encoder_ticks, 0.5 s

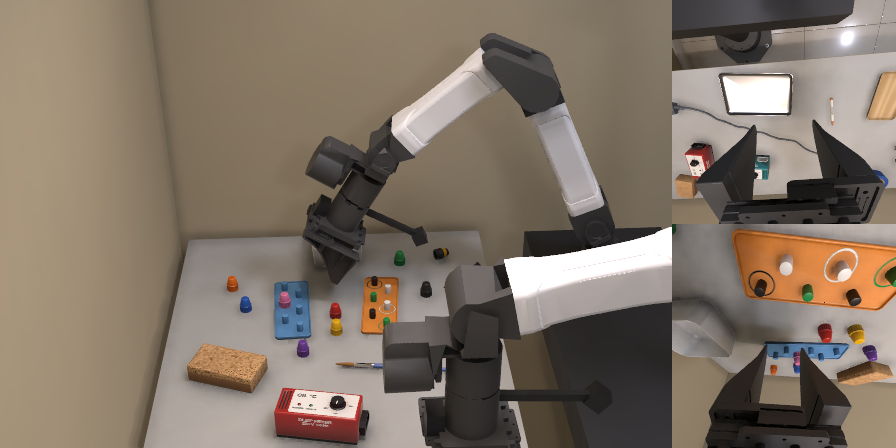R joints -4 24 107 19 91 0, 495 -334 53, 50 -5 -86, 8 100 -1, 44. L joints 0 4 98 78 90 1, 306 302 190, 1 0 -100, -2 100 0, 75. Camera 469 1142 1044, 2 -85 -52, -100 0 -4
2000,2319,3265,2264,3080,2048,44,2044,2088,3160,2940,3074,2056,75

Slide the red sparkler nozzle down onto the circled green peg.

2075,2304,3286,2265,3076,2050,44,2044,2088,3160,2940,3074,2056,75
